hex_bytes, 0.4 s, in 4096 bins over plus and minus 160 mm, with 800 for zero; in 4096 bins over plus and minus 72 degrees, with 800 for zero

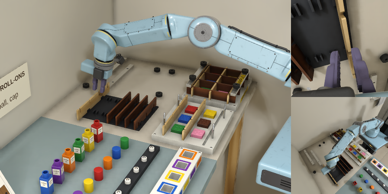R -150 789 1500, -14 99 5, -91 -15 39, 18. Camera 855, 0 48 88, 100 -1 0

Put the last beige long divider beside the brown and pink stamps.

8DA8538FC8047F37FDBFF
